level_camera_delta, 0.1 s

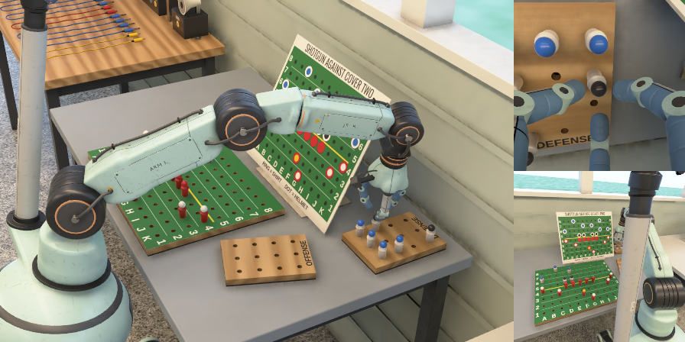R 292 1004 1385, -9 98 16, 5 -15 99, 29, tips 0 -23 147, 19 11 146, -19 12 146. Base. Camera 1092, 0 55 84, 100 -1 0

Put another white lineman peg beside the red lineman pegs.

R500520503500500500483t500512500i490495500m510494500 B500500500
